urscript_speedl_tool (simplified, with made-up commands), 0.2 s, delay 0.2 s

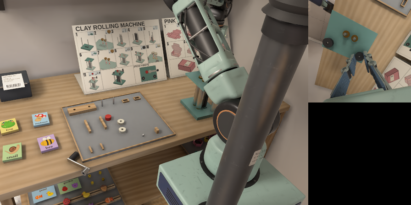R 268 521 1037, 0 100 0, -92 0 40, 25. Base. Camera 698, 5 57 82, 100 -9 0

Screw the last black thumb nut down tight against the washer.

speedl(in_tool([0.000, 0.000, 0.000, 0.00, 0.00, 0.00]), a=5)
rq_move(181)
set_base([0.000, 0.000, 0.00])
